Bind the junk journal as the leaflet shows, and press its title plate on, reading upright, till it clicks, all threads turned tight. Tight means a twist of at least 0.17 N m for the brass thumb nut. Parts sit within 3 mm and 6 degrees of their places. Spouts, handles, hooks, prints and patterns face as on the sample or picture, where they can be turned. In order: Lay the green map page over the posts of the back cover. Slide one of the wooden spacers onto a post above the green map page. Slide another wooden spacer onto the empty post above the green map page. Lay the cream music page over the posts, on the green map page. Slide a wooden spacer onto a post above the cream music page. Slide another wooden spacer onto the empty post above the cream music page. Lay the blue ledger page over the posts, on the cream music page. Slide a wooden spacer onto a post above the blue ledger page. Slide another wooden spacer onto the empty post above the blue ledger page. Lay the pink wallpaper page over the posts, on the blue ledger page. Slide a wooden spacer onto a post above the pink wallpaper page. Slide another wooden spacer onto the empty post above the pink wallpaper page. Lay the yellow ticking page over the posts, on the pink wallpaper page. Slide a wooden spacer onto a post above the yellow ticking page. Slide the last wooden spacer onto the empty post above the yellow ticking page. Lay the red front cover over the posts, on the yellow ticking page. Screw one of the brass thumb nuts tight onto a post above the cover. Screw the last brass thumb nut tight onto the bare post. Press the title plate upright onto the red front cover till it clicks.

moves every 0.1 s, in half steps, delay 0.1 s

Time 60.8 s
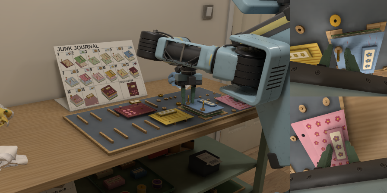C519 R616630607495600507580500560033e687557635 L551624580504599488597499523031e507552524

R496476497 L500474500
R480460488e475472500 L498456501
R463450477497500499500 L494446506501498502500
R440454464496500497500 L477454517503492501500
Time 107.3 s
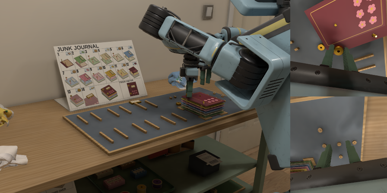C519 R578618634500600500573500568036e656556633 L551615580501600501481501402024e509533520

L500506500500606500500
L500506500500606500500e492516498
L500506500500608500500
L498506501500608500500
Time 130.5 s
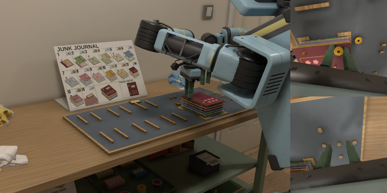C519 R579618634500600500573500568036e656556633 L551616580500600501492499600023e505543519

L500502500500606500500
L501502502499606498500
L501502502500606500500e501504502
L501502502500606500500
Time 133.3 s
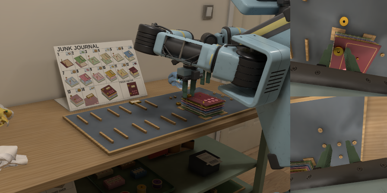C519 R578618634500600500573500568036e656555632 L551616580500600501577499564031e505546519

L499500498500394500500
L500500500500394500500
L500500500500394500500e502490499
L500500500500394500500
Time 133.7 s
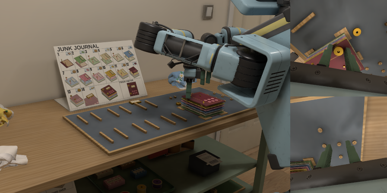C519 R578618634500600500573500569036e656555632 L551616580500600501497499600031e505544519

L502498499500394500500e502488499
L500498500500394500500
L500500500500394500500e505484502
L502502499500394500500
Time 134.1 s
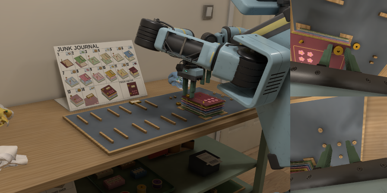C519 R578618634500600500573500568036e656555632 L551616580501600500433500574031e506542519

L502500499500394500500
L500500500500394500500
L500500500500394500500e505484502
L500500500500394500500
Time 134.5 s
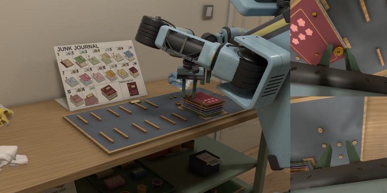C519 R578618634500600500573500568036e656555633 L551616580501600501400501493031e507539519

L502500499498394501500
L500500500498394501500e510482506
L498500501501394502500
L500500500501394502500
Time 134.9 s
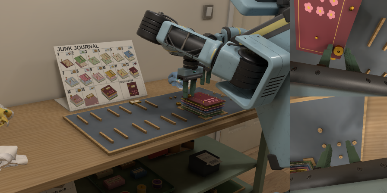C519 R578618634500600500573500568036e656555632 L551616580500600501436501423031e509535520

L502500499500398500500
L501500502500416500500
L501500502500440500500e505488502
L500500500500468500500
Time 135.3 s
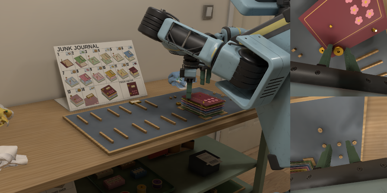C519 R578618634500600500573500568036e656555632 L551616580500600501493501400031e510533521

hold
L500500500500498500500
L500500500500500500469
hold
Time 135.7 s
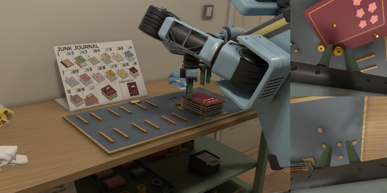C519 R578618634500600500573500568036e656555632 L551616580500600501498501400028e510533521

hold
hold
L500500500500504500500
L500500500500522500500
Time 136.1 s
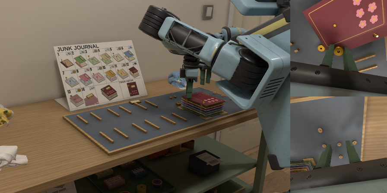C519 R578618634500600500573500568036e656555632 L551616580500600501498501400024e510533521

L500500500500546500500
L500502500500576500500
L500502500500598500500e495512498
L500502500500606500500
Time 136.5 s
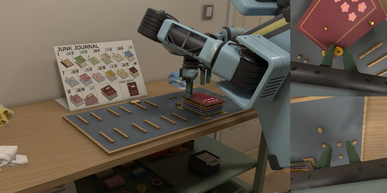C519 R578618634500600500573500568036e656555632 L551616580500600501447501415024e509535520

L500502500500608500500
L500502500500610500500
L500502500500610500500e494512497
L500502500500608500500
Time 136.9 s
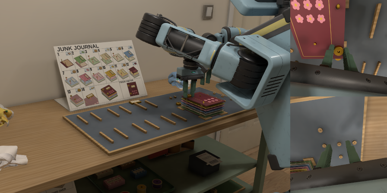C519 R578618634500600500573500568036e656555633 L551616580500600501402500481024e507538520

L500502500500608500500
L498502501500610500500e498510501
L498502501500610500500
L498502501500608500500
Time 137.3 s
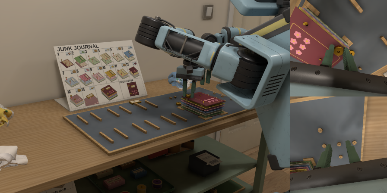C519 R579618634500600500573500568036e656555633 L551616580500600501414500551024e506540519

L498502501500608500500
L498502501500610500500e498510501
L498502501500610500500
L500502500500608500500
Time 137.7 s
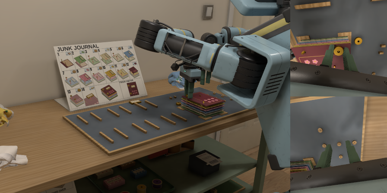C519 R579618634500600500573500568036e656555632 L551616580501600501489499599024e505544519

L500502500500608500500e498510501
L501502502500610500500
L501502502500610500500
L501502502500610500500e499508503
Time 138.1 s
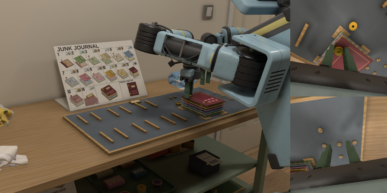C519 R578618634500600500573500568036e656555632 L551616580501600501557499582024e505545519

L500502500500608500500
L500502500501588502500
L500500500501564502500
L500500500500536500500
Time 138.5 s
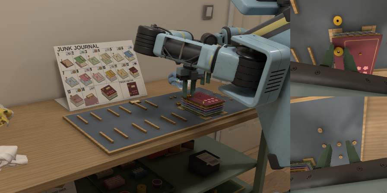C519 R579618634500600500573500568036e656555632 L551616580500600501598499522024e504548519

hold
hold
L500500500498502501512
hold
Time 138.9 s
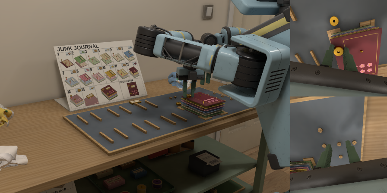C519 R578618634500600500573500568036e656555632 L551616580500600501599500516033e505548519

hold
hold
L500498500
L500488500
Re500498500 L496476502e500482496
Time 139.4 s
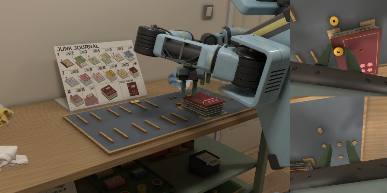C519 R578618634500600500573500568036e656555632 L551615580500600500599500516035e505547519

L479470507500496500500e496482489
R499500498e498504501 L457470512500492500500e491488484
R491500491 L431484519499488498500e489498479
R482500480 L411504525499482498527e489510483
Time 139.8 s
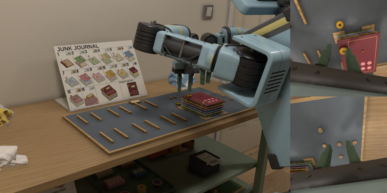C519 R578619633500600500573500568036e655555632 L542610583501600500598499521035e503545516

R465492465 L404514529500480500500e490514490
R454496445 L403526527498480501500e494518497
R441490434 L402522528500478500500
R436490428 L403522530500478500500
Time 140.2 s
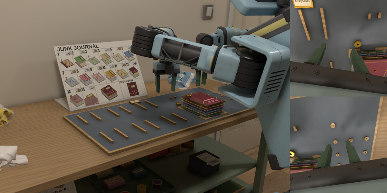C519 R568617622500600500573500568036e645555629 L520614589501600500593499537062e502549515

R433492423 L402526528500478500500
R433492423e428496460 L404526529501480502500
R434492424e430490454 L412526527499482503500
R437492425 L424526523498486501500
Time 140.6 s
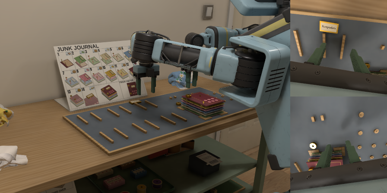C519 R554615605500600500573499568036e630554620 L499619595502600499586499551062e504554519

R440496432 L448524517500492500500
R447500440 L472520511501496502500
R464506458 L489512506
R480508477 L498504501
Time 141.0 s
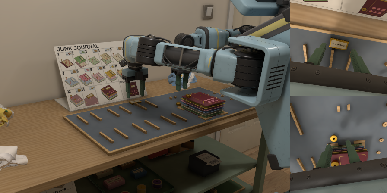C519 R543615592500600500573499568036e618555610 L491623598502600499584499554062e506557523

R493506490
hold
hold
R500512500
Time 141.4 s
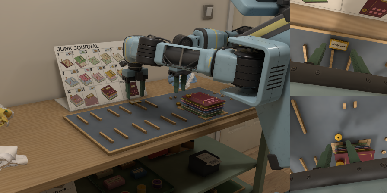C519 R542616591500600500573500568036e617556609 L492623598501600499584499554062e506557523

R500526500
R500544500e500518500
R498556501498498501500e494524497
R498554501
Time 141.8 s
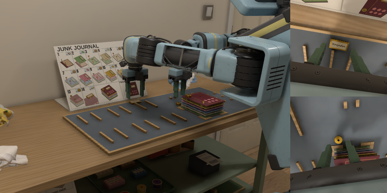C519 R542625591500600500572500569036e617560609 L492623598501600499584499554062e506557523

R500542500500500500500
R500528500
R500516500
R500508500
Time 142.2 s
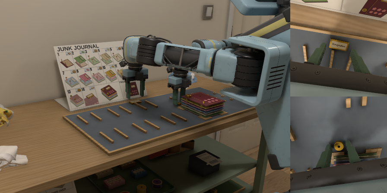C519 R541631591500600500572500569036e616564608 L492623598501600499584499554062e506557523

hold
hold
R500500500500500500464
hold
hold
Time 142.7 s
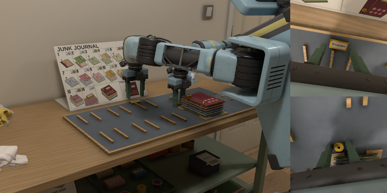C519 R541632591500600500572500569026e616564608 L492623598501600499584499554062e506557523

hold
hold
hold
R500488500
R500472500
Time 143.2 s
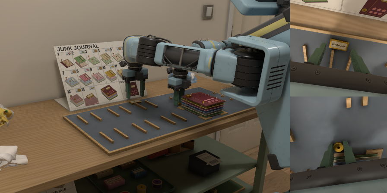C519 R541631591500600500572500569024e616564608 L492623598501600499584499554062e506557523

R500450500
R502434499500498500500
R507434492500492500500e508460507
R515442481500484500500e509464509
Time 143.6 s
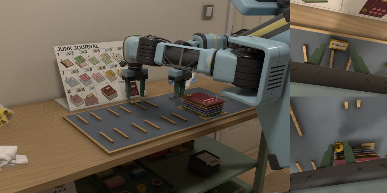C519 R542618590500600500571500571024e617557610 L492623598501600499584499554062e506557523

R520458471500474500500e512472509
R525470466499468498500
R527478462499464498500
R528484460500464500500
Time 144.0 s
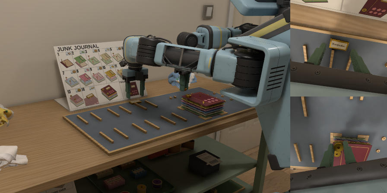C519 R547611583500600500553500585024e620552612 L492623598501600499584499554062e506557523

R528490460500466500500
R530492459500466500500
R529492457500464500500e504492503
R529494457500464500500e503488501
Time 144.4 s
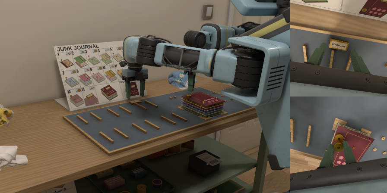C519 R554609574500600500528500596024e621551613 L492623598501600499584499554062e506557523

R532494458499464498500
R530494459499466498500
R528496460500468500500
R526498463500472500500
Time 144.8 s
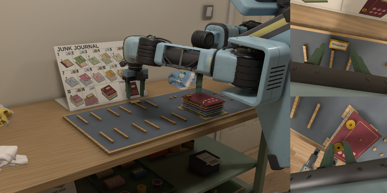C519 R561608565500600500502500600024e622550613 L492623598501600499584499554062e506557523

R522500470500482500500
R515502478500492500500
R508502489
R503500496499500498500
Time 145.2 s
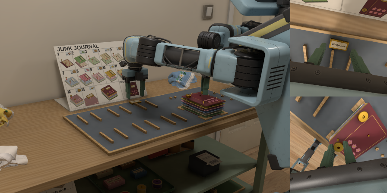C519 R564608560500600500493500600024e621550613 L492623598501600499584499554062e506557523

hold
R500500500500500500500
R500502500
R499514498
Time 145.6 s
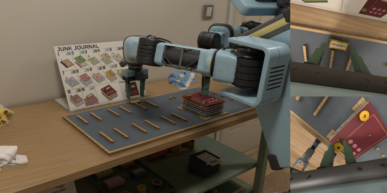C519 R564608560500600500493500600024e621550613 L492623598501600499584499554062e506557523

R497528499
R497534499e497512499
R500532500
R500524500
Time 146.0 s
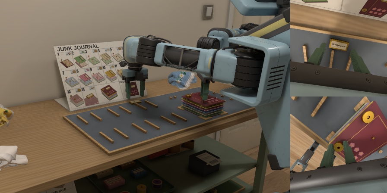C519 R564614560500600500493500600024e621553612 L492624598501600499584499554062e506557523

R500518500
R500510500
hold
hold
R500504500500522500500
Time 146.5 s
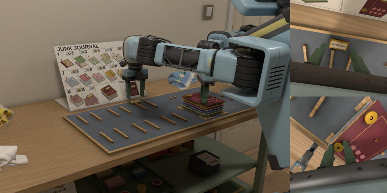C519 R564616560500600500493500600024e620554613 L492623598501600499584499554062e506557523

R500504500501548502500
R500504500501576502500e500498500
R500506500500598500500
R500506500500606500500e499494498
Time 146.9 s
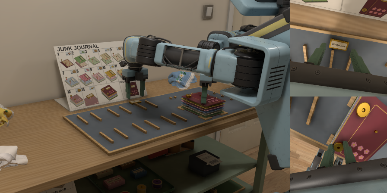C519 R564616560500600500535500594024e621554613 L492624598501600499584499554062e506558523

R500506500500608500500
R499506498500610500500e499494498
R499506498500610500500
R499506498498608501500
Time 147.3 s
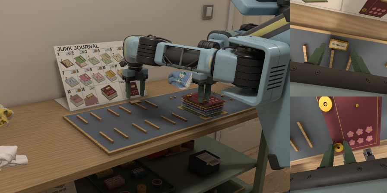C519 R564616560500600500592500539024e620552612 L492624598501600499584499554062e506557523

R499504498498608501500e499492498
R499504498500608500500
R499504498500610500500
R499504498498610501500e499494498
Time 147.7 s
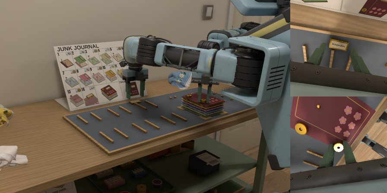C519 R564617560500600500592500460024e620551612 L492623598501600499584499554062e506557523

R499504498498608501500
R497504499500608500500
R497504499500610500500e498492496
R498504501499610503500
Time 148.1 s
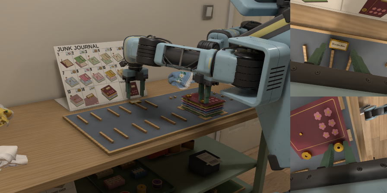C519 R564617560501600500533500406024e620549611 L492623598501600499584499554062e506557523

R498504501499608503500e503490501
R498504501500608500500
R498504501500610500500e498488496
R498504501500610500500
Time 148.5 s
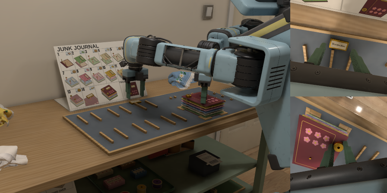C519 R564617560500600500454500411024e620546611 L492623598501600499584499554062e506557523

R498504501500608500500
R500504500500608500500e500484496
R500504500500610500500
R500504500501610502500
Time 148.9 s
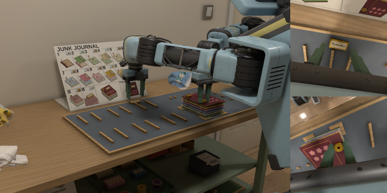C519 R564617560500600500404500472024e620543610 L492623598501600499584499554062e506557523

R500504500501604502500e500486496
R500504500498586501500
R500504500498562501500
R500504500500534500500
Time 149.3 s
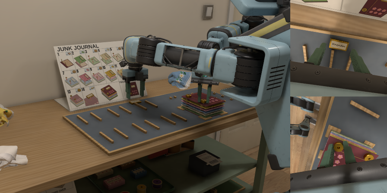C519 R564617560500600500408500540024e620541610 L492623598501600499584499554062e506557523

hold
hold
R500504500500500500510
R500504500500500500508
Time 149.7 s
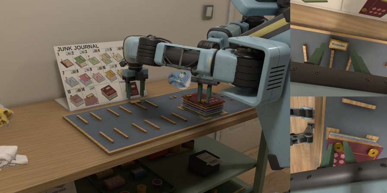C519 R564617560500600500413500549024e620541610 L492623598501600499584499554062e506557523

hold
hold
R500498500500496500500
R500498500500478500500
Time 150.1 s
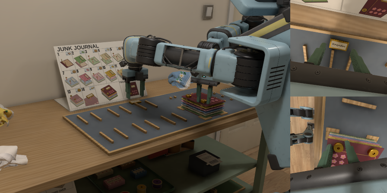C519 R564617560500600500413500549032e620541610 L492623598501600499584499554062e506557523

R500498500500456500500e500500500
R500500500500428500500
R500500500500406500500
R498500501500396500500e500516504
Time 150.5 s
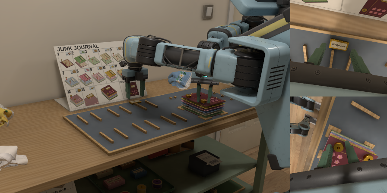C519 R564617560500600500400500509032e620543610 L492623598501600499584499554062e506557523

R498500501500394500500
R500500500500396500500e498510501
R500500500500396500500
R500500500500394500500
